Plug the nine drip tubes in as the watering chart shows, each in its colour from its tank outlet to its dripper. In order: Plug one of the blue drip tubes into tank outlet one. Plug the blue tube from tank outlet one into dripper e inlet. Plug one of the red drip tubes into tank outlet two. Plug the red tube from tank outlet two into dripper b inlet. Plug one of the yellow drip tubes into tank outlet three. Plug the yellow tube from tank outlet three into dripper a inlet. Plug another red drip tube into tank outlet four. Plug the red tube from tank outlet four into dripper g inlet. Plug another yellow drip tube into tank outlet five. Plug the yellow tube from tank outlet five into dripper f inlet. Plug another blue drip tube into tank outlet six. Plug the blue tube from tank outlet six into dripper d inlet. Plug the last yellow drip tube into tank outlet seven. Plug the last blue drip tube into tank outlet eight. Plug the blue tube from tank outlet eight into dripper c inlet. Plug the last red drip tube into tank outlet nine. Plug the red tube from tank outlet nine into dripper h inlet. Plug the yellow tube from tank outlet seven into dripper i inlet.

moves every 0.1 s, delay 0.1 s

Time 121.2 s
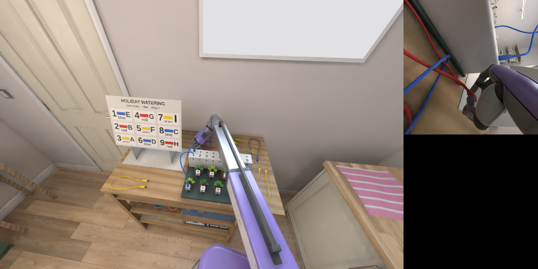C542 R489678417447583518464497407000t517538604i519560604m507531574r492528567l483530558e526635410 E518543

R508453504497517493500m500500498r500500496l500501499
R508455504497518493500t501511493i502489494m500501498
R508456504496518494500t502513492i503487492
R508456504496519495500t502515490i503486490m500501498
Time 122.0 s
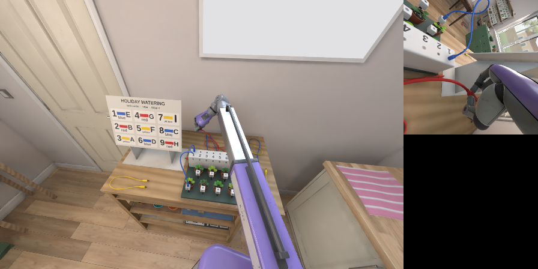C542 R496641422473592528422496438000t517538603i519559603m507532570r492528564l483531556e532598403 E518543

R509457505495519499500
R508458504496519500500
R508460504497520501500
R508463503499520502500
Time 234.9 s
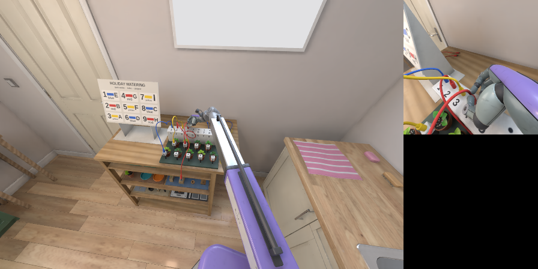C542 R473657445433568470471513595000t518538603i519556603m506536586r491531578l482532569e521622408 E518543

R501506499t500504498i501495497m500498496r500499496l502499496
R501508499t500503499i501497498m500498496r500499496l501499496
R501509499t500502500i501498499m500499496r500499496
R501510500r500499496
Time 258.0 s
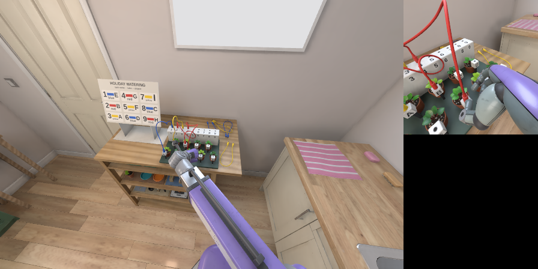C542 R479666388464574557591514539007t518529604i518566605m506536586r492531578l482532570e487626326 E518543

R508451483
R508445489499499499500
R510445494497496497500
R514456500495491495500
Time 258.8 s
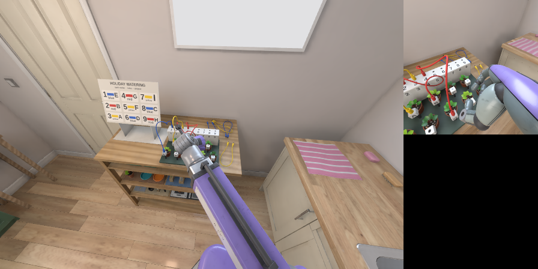C542 R489637383463583541583510554006t517530604i518566605m506536587r492531578l481532570e500600324 E518543

R518508514493483492500
R518508514493482492500
R518508514494482493500
R518507514495482493500
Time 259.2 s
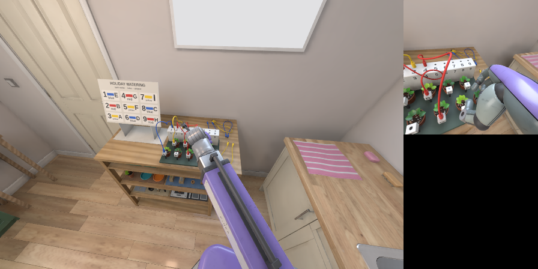C542 R495640387465590526571508570006t517530604i518566605m506536587r492531578l481532570e506600330 E518543

R519508513496482493500
R519508513497481493500
R518508513497481493500
R518508513498481493500
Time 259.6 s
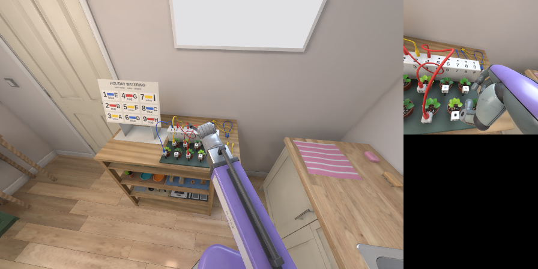C542 R503644393470595510549507587006t517530604i518566605m506536587r492531578l481532570e516601339 E518543

R518508513499480494500
R518508512500480494500
R518508512500481494500
R518508512501481493500
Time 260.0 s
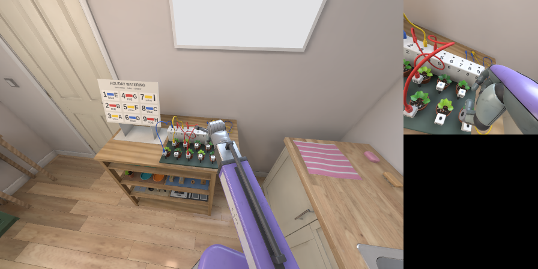C542 R510648398477597501525505597006t517530604i518566605m506536587r492531578l481532570e525603346 E518543

R518508512502481494500
R518508512503481494500
R517508512503481494500
R518508512504480494500
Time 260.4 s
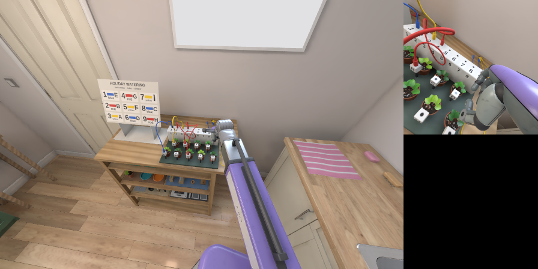C542 R517652403486599498499501600006t517530604i518566605m506536587r492531578l481532570e533606352 E518543

R518508511505481494500
R518508511506481493500
R518508511507482493500
R518509511508482493500
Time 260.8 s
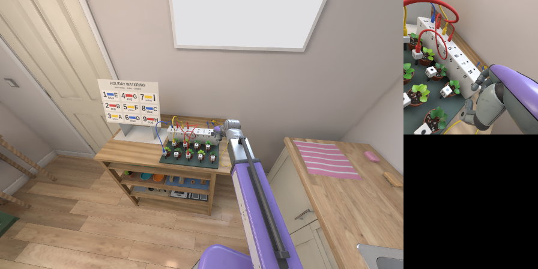C542 R524655408495600502473496596006t517530604i518566605m506536587r492531578l481532570e540609356 E518543

R518509510508482494500
R518509510508483493500
R519508511509483493500
R519509510510484493500
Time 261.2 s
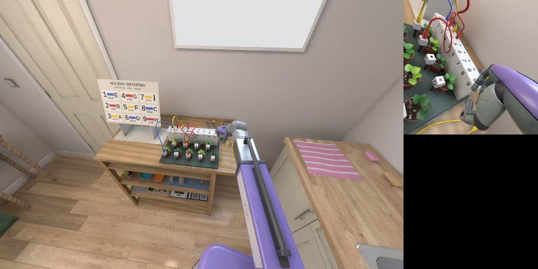C542 R531659413502599513450490586006t517530604i518566605m506536587r492531578l481532570e548614360 E518543

R519509510511484492500
R519509510511485492500
R519509510511485491500
R519509510512485491500
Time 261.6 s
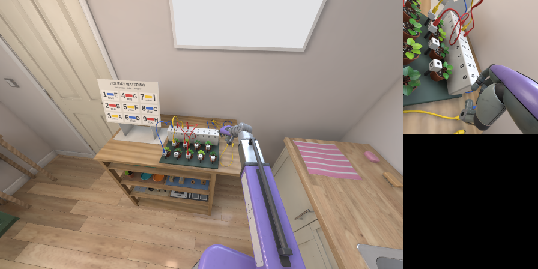C542 R537662417508596526433485573006t517530604i518566605m506536587r492531578l481532570e554618361 E518543

R519509510513486491500
R519510510513487491500
R520510511513488490500
R519510511513488490500
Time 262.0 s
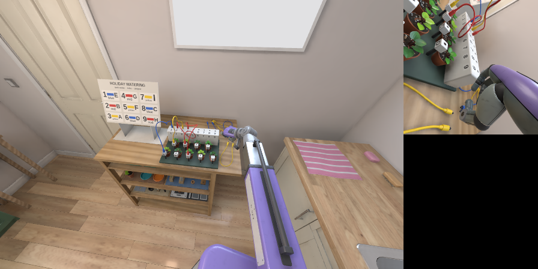C542 R545666423512589544419484556006t517530604i518566605m506536587r492531578l481532570e561624363 E518543

R519510510513489490500
R519510510514489489500
R520511510514490488500
R520514511514491488500
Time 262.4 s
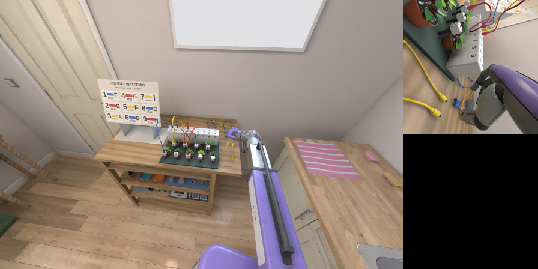C542 R553671429516576563408488538006t517530604i518566605m506536587r492531578l481532570e569633364 E518543

R518519510513492489500
R514524507510495491500
R507526503
R502520500
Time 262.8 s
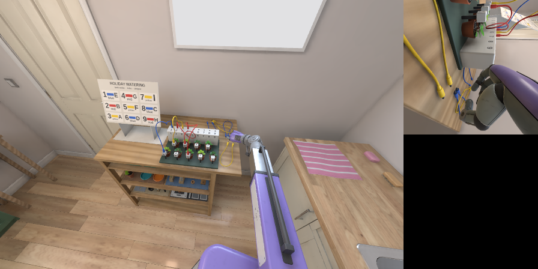C542 R559677433519563575404495528006t517530604i518566605m506536587r492531578l481532570e572640365 E518543

R500510499
hold
R500499498
R500499498500499500500
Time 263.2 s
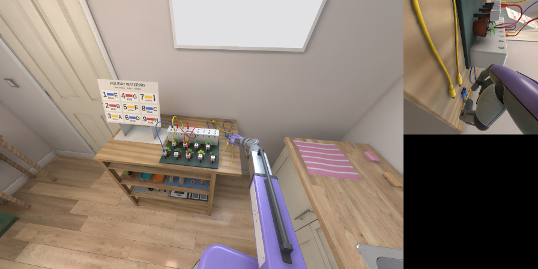C542 R560683433520562576404496528006t517530604i518566605m506536587r492531578l481532570e572645365 E518543

hold
hold
R502510499500503500500
R502520499500504500500
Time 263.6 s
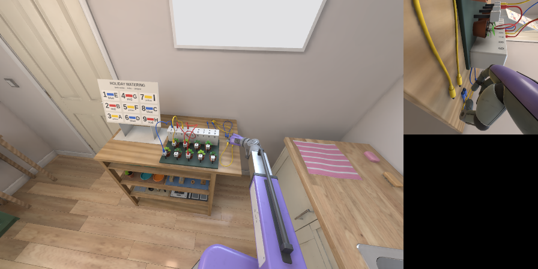C542 R560684433520562576404496528006t517530604i518566605m506536587r492531578l481532570e572646365 E518543

R503524498500504500500
R503518498
R503513498
R502507498
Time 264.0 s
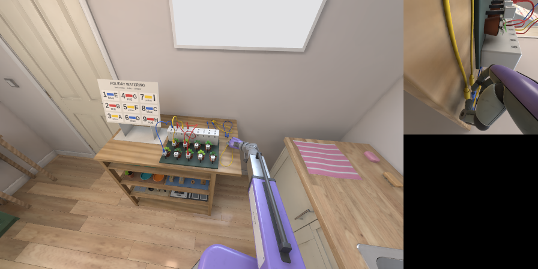C542 R561692433523562575405496532006t517530604i518566605m506536587r492531578l481532570e572653364 E518543

R501505498
R501505498
R501504499
hold
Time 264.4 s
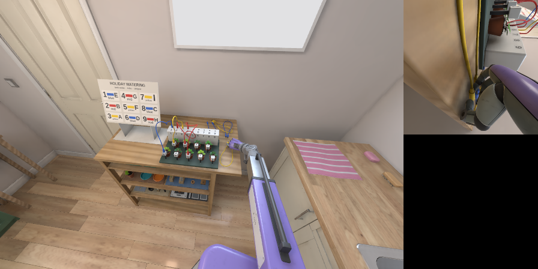C542 R561694432523562575405496532006t516530603i518566605m506536587r492531578l481532570e572655364 E518543

Rt502499501
hold
Rt502499502i500499501
Rt501502501i500497500
Rt501504501i500495500
Ri501495499
hold
Rt501502500i501495499
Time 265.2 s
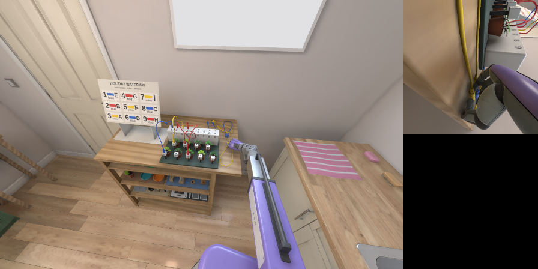C542 R561694432523562575405496532003t516533604i518565605m506536587r492531578l481532570e572655364 E518543

Ri501495499
Rt501502500i501495499
Rt501502500i501495499
Rt501502500
Rt501502500i501495498
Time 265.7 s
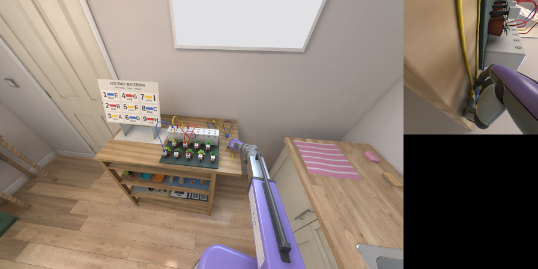C542 R561694433523562575405496532000t517536604i518564605m506536587r492531578l481532570e572655364 E518543

Rt501502500i501495498
Rt501502500
Ri500498499
Rt501501499i501496498l501500500
Rt502509494i502487493m500499496r500499497l501499497
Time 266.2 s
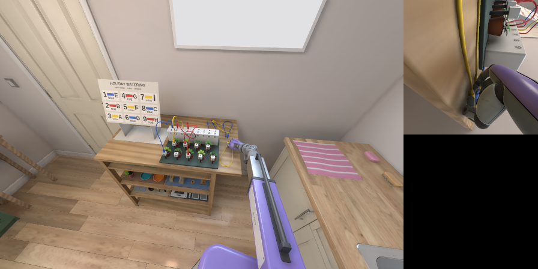C542 R561694433523562575405496532000t517538604i518563605m506536587r492531578l482532570e572655365 E518543

Rt503516489i504480487m500498496r500499496l502499496
R501499499t503518488i504480486m500498496r500499496
R501495499t504519487m500498496r500499496l502500496
R501487499i504482488m500498496r500499496l501499496
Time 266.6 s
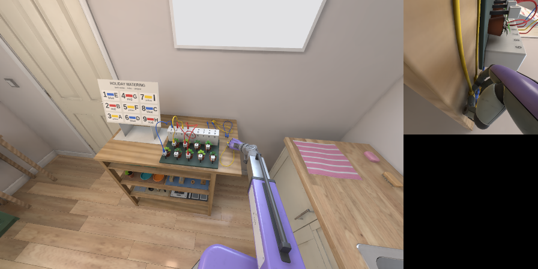C542 R561694432523562575405496532000t517538603i520560603m506534582r492530574l483531566e572654364 E518543

R501478499t504518487i503483489m500499496r500499496l501499496
R500470499t502514491i502487493m500499496r500499496l501499496
R500465499t501509493i501492496m500499496r500499496l501500496
R498459496498501503500t501509494m500499496r500499496
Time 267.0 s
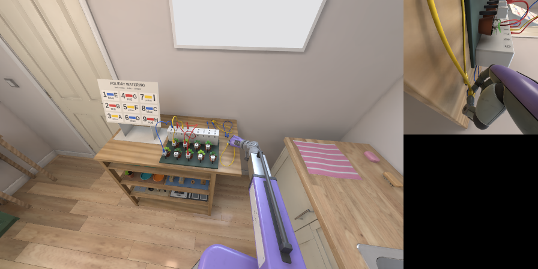C542 R561684432523562575405497532000t517538604i519560603m506532577r492529569l484530560e572645364 E518543

R495452492495503508500m500499496r500499496l500500498
R491447487493506512500i502492496m500500496r500500496l500501498
R489447484492507514500t502510493
R488450483491507515500t502512492i502489494m500500497
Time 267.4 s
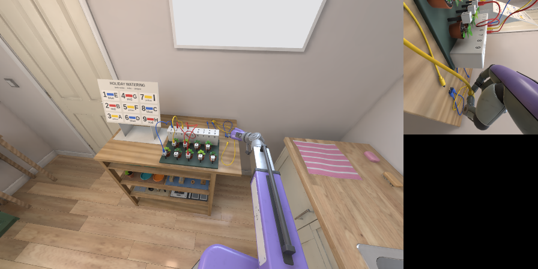C542 R558667429519570569408488537000t517538603i519560604m507532572r492528566l483531557e571633362 E518543

R488451483490507516500t502514490i502487492m500500498r500501498
R488451483490508516500t503516489i503485491
R489451483490508516500t503518487i504484489r499500498
R489451484490508516500t503520485i504482488
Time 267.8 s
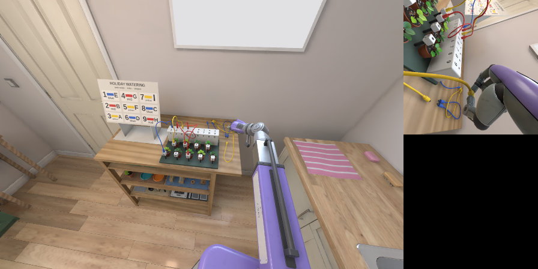C542 R553648422510582557416476549000t517538603i519560603m507532570r492529564l483531557e569615358 E518543

R489451483490507516500
R488451483490507516500
R488451483490507516500
R489451483490508516500
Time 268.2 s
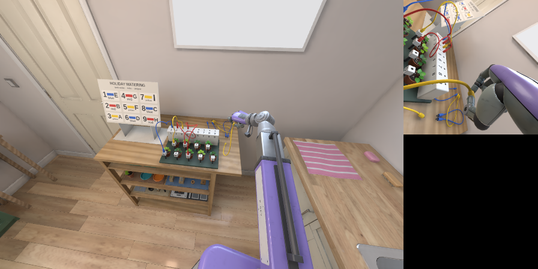C542 R547627414495590543430466563000t517538603i519560604m507532570r492529564l483531556e567595353 E518543

R489451483490508516500
R489451483491508516500
R489452483491507516500
R489452483490507516500
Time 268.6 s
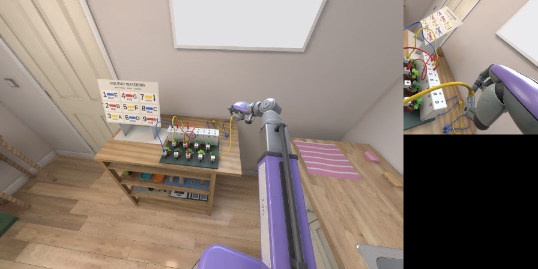C542 R542610408481592534443462573000t517538603i519560604m507532570r492529564l483531556e567584350 E518543

R489453483490507516500
R489453483490508516500
R489452482490508516500
R490456484491507514500
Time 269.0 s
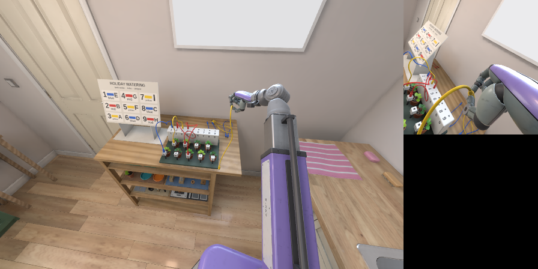C542 R536589401463590523462463585000t517538603i519560604m507532570r492529564l483531556e565567345 E518543

R491464486493505512500
R494476491495503508500
R498489495
R501497498499500502500t504519486i504484490
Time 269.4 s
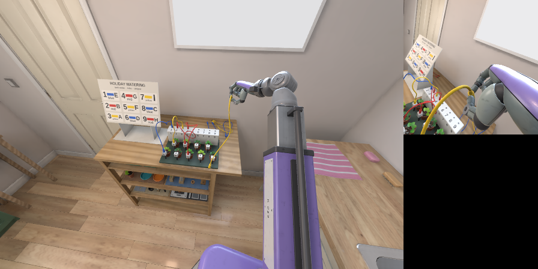C542 R533579397454587519471465589000t517538603i519560604m507532570r492529564l483531556e564560343 E518543

R501500499500500501500t503515489i502488493m500500499r500500498l500500499
Rt502510492i501492496
R501499499t502509493i501493497
Rl501500501
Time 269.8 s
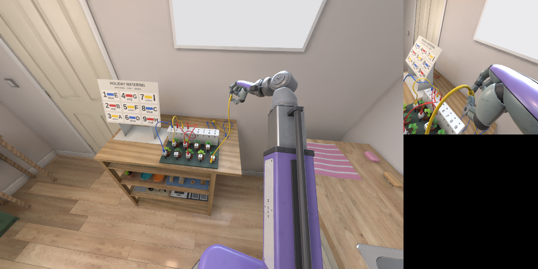C542 R533579397453586519471465589000t517538603i519560604m507532569r492528563l482531555e564559343 E518543

hold
hold
hold
hold
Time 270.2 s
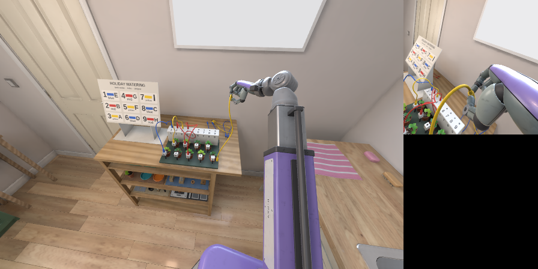C542 R533579397453586519471465589000t517538603i519560604m507532569r492528563l483531556e564559343 E518543

hold
hold
hold
hold
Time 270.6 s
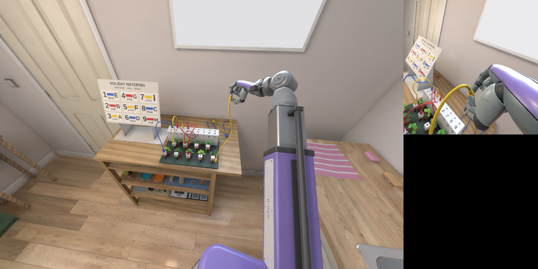C542 R533579397453586519471465589000t517538603i519560604m507532569r492528563l483531556e564559343 E518543

hold
hold
hold
hold
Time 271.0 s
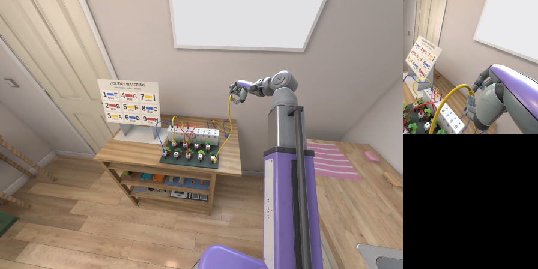C542 R533579397453586519471465589000t517538603i519560604m507532569r492528563l483531556e564559343 E518543

hold
hold
hold
hold
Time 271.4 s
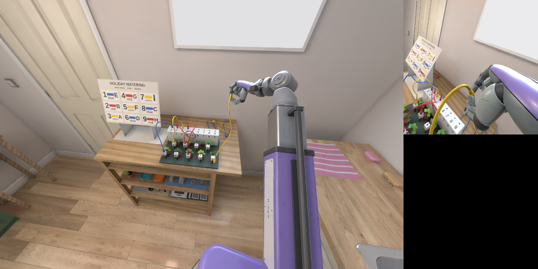C542 R533579397453586519471465589000t517538603i519560604m507532569r492528563l483531556e564559343 E518543

hold
hold
hold
hold
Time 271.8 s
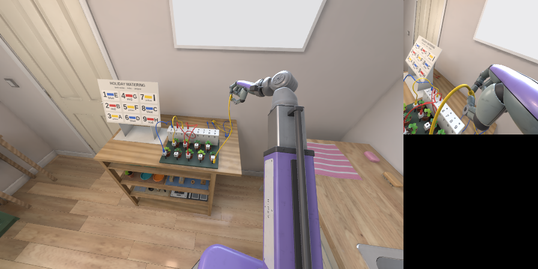C542 R533579397453586519471465589000t517538603i519560604m507532569r492528563l483531556e564559343 E518543

hold
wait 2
R495503491496501502500
R489507483493502504500
R485509477491503506500
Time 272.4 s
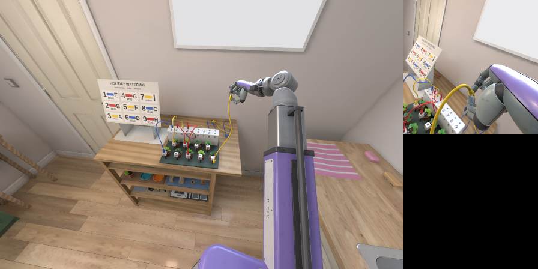C542 R532579396453586518472466590000t517538603i519560604m507532569r492528563l483531556e564559342 E518543

R485510477490503506500
R484511476489503506500
R483514475488502505500
R481522474486502505500
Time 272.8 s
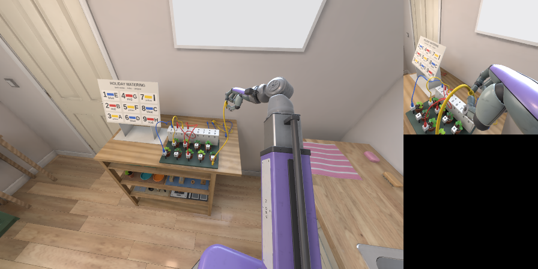C542 R525584386446584507479478595000t517538603i519560604m507532569r492528563l483531556e558564335 E518543

R480530475485501506500t502511494i502491495m500500501
R480536478485500506500t502513492i502489493
R482538482486500504500t503515491i503487492
R481540486487500503500t503517489i503486491
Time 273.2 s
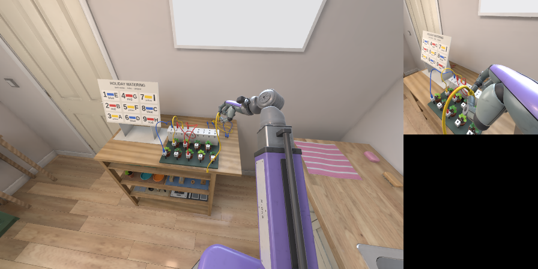C542 R517597376439579492481496598000t517538603i519560604m507532570r492528563l483531556e553574332 E518543

R481541490489500503500t504519487i504484489
R482542498491500502500t504520485i504482487
R485541507493499501500
R489534519495499500500
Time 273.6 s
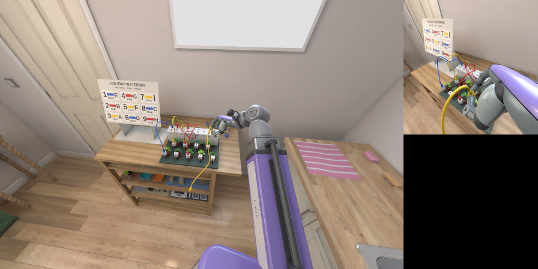C542 R509614374437575480481510598000t517538603i519560604m507532570r492528563l483531556e548586334 E518543

R493527529496498500500
R494523535
R493522538499499500500
R491521540499499501500
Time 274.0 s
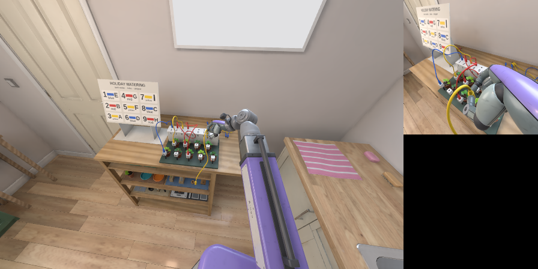C542 R505624383437574475479514597000t517538603i519560604m507532570r492528563l483531556e546592345 E518543

R489521543
R489519546500499501500
R490516549501498502500
R492515548
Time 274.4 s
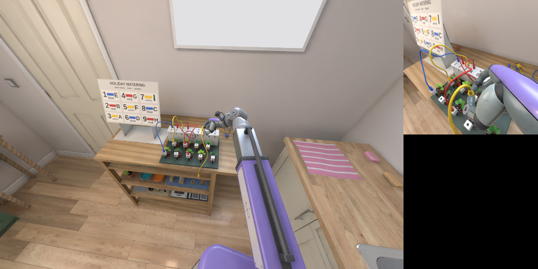C542 R500634403437572472476516596000t517538603i519560604m507532570r492528563l483531556e542600368 E518543

R493516545500499502500
R493519542
R492522539500499501500
R491525537501499501500
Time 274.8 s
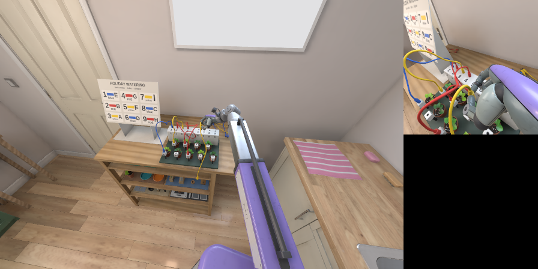C542 R497641421436571471474516595000t517538603i519560604m507532570r492528563l483531556e540607386 E518543

R491526534501499501500
R493521527
R496515518500500501500
R498510513
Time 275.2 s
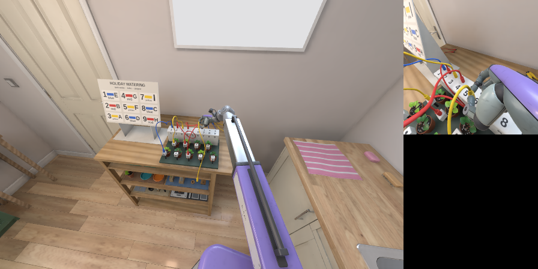C542 R494651434435570470472515595000t517538603i519560604m507532570r492528563l483531556e538615398 E518543

R498510512t504516488i503486491m500500499
R498510511t503512492i501490495l501500500
R499509509t503509494i501493497
R500504505l501500501
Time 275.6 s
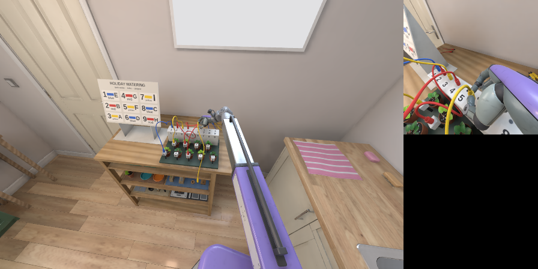C542 R493655438435569469472515595000t517538603i519560604m507532569r492528563l483531555e538619402 E518543

hold
hold
hold
hold
